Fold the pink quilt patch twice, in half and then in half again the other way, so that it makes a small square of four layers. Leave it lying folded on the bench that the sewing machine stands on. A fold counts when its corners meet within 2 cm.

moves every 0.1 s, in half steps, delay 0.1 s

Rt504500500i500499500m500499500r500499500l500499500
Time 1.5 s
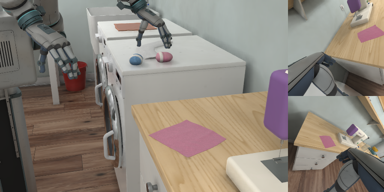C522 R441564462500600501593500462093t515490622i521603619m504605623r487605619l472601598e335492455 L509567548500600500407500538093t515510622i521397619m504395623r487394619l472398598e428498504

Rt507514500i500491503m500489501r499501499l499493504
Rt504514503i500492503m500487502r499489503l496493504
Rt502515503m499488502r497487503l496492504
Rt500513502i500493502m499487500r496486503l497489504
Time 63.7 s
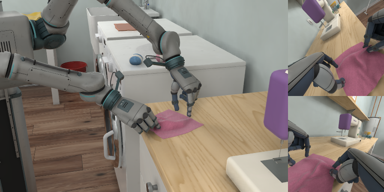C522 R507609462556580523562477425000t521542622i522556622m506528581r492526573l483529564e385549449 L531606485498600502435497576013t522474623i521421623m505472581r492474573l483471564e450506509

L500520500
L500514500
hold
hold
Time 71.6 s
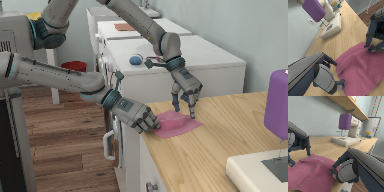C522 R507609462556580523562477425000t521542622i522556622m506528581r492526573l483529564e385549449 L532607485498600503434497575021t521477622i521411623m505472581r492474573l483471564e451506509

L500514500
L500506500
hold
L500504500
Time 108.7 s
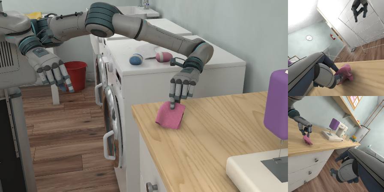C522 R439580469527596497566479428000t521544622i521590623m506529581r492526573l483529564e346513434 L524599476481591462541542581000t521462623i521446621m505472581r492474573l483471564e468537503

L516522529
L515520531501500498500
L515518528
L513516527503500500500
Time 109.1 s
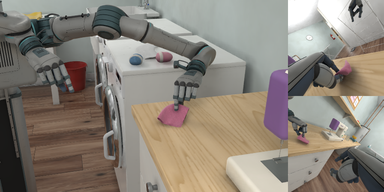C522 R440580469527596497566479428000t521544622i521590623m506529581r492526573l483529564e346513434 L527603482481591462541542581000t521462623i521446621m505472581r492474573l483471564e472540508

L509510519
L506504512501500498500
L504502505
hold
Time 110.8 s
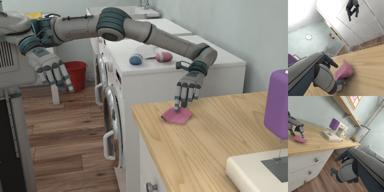C522 R439580469527596497566479428000t521544622i521590623m506529581r492526573l483529564e346513434 L530606487482591464541541581017t521477623i521419624m505472581r492474573l483471564e475542511

Li500494499
L503496507
L507492515
L512486524504500498500
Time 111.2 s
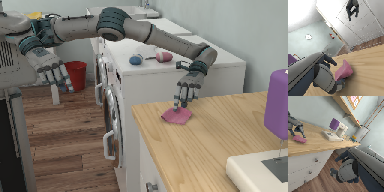C522 R439580469527596497566479428000t521544622i521590623m506529581r492526573l483529564e346513434 L530606488482591464541541581021t521477623i521410623m505472581r492474573l483471564e475542512

L515478528507500497500
L511470523514500495500
L508464516519500491500
L504466508517500490500
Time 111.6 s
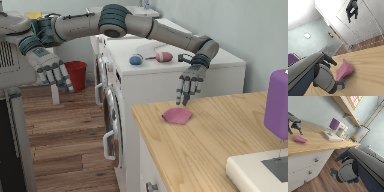C522 R440580469527596497566479428000t521544622i521590623m506529581r492526573l483529564e346513434 L533601493484594469542535584021t521477623i521410622m505472581r492474573l483471564e475539514

L502476504513500492500
L502488501
hold
hold
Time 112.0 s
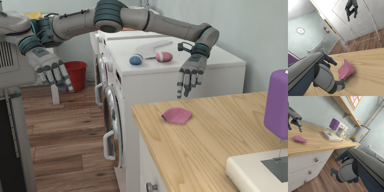C522 R439580469527596497566479428000t521544622i521590623m506529581r492526573l483529564e346513434 L533596495489597478544524587021t521477623i521410622m505472581r492474573l483471564e473535511

hold
L500500500t501503500i500507501
Lt500495500i500513501
Li500513501
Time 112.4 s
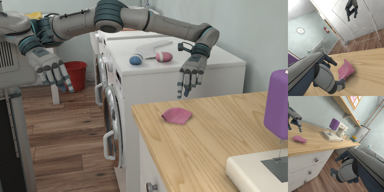C522 R439580469527596497566479428000t521544622i521590623m506529581r492526573l483529564e346513434 L534596495489597478544524586021t521478623i521413623m505472581r492474573l483471564e473535511

Li500509500
Li500506500
hold
hold
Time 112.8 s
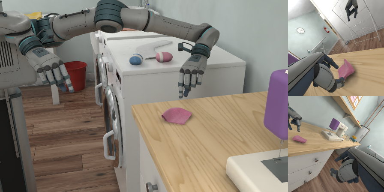C522 R439580469527596497566479428000t521544622i521590623m506529581r492526573l483529564e346513434 L534596495489597478544524586009t521472623i521426623m505472581r492474573l483471564e473535511

hold
hold
L485500489508506496500
L469502475514512491500
L455506460522518486500
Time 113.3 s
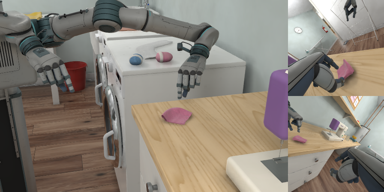C522 R440580469527596497566479428000t521544622i521590623m506529581r492526573l483529564e346513434 L532596493491598482547520586008t521472623i521427624m505472581r492474573l483471564e472535510

L448512455526520484500e437498427
L458522462522516486500e445514436
L476534475517508490500e463524456
L489536487509502494500
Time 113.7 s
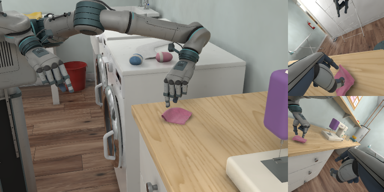C522 R439580468527596497566479428000t521544622i521590623m506529581r492526573l483529564e346513434 L523600485500600499558501581008t521472623i521427624m505472581r492474573l483471564e460534495

L496532495
L500526500
L500524500
L500516500500500500500
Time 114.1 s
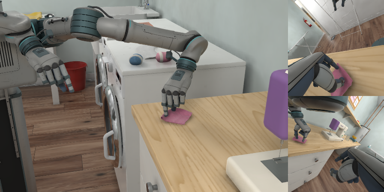C522 R439580469527596497566479428000t521544622i521590623m506529581r492526573l483529564e346513434 L522607484501600502559498581008t521472623i521427624m505472581r492474573l483471564e458538492

L500512500
hold
hold
hold
L500504500
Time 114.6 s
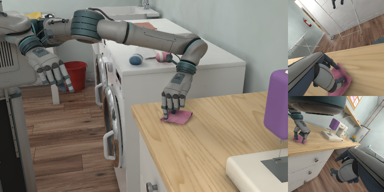C522 R439580469527596497566479428000t521544622i521590623m506529581r492526573l483529564e346513434 L522609484502600502559497581008t521472623i521427624m505472581r492474573l483471564e458540492

L500506500
L500506500
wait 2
Rt495478501i500491501m499531536r497527538l498508527 L500496500t493512499i500495499m499469536r497474538l498492527
Rt494463501i501500500m498555541r495564547l492540543 L500484500t492529499i500480499m499445541r495437547l492460543
Rt495452500i501513497m499565535r496570539l488569531 L502464501500498500500t494535498i500470495m499436533r496433540l488431531
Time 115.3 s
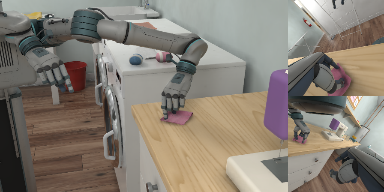C522 R439580469527596497566479428013t519534623i521586623m505540602r490535595l482531579e346513434 L522608484501600502559497581020t518477622i521424623m505460602r490465595l482469579e458540492

Rt498464499i500518496r499550514l491564508 L503446507497494500500t499524499m499455511r499446513l490440511
Rt499478498m500523501r500525500l497532495 L507432515493482503500t501514499m500476501r500471500l496463494
Ri500505498m500514499l500511495 L512424524491470506500m500485500l500486494
Rr500507498l500505497 L508422533488460506500e493464510
